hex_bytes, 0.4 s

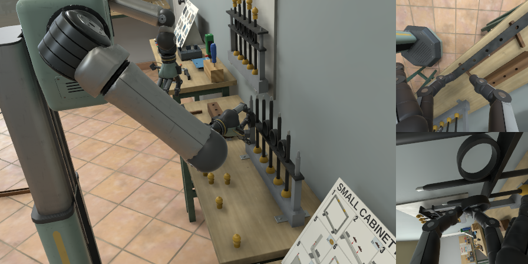R 128 599 1209, 68 9 73, -11 99 -2, 0, tips 0 -6 144, 23 103 128, 0 8 145, -23 100 131. L -155 618 1473, 0 100 1, 55 0 83, 27, tips 0 24 145, 23 -102 129, 0 -22 147, -23 -102 129. Base. Camera 1618, -4 48 88, 100 8 0

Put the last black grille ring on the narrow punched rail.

81880381A7FE8147FCFFF800800800800800800800800800800800800800800800800800800C83800800800800800800800800800800800800800800800
